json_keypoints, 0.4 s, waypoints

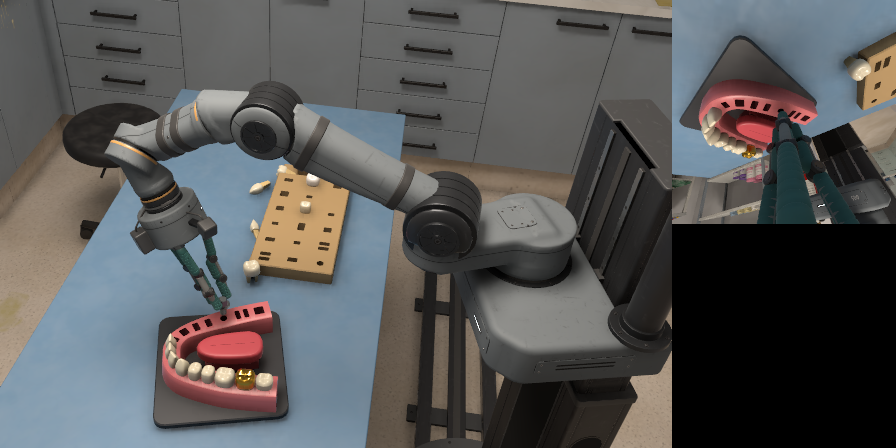R 557 -82 949, -37 21 -90, -9 -98 -19, 18. Base. Camera 505 818 1869, -13 -76 -64, -99 12 5
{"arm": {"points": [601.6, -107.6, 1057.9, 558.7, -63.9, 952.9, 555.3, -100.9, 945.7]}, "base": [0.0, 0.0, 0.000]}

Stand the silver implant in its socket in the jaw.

{"arm": {"points": [603.8, -107.2, 1051.3, 558.4, -70.8, 945.9, 557.0, -90.3, 941.7]}}
